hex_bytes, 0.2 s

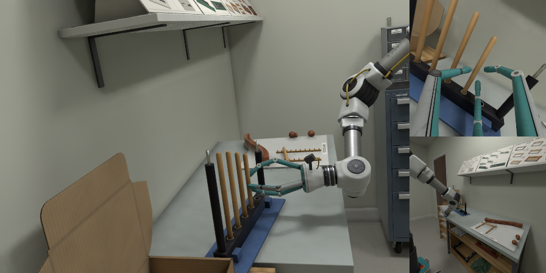R 79 437 1057, -99 3 17, 17 3 99, 36, tips 0 -25 199, 21 12 200, -21 12 199. Base. Camera 560, -4 25 97, 99 14 0

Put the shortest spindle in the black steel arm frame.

76E92E6637367348E1CB4800800800800800800800800800800800800
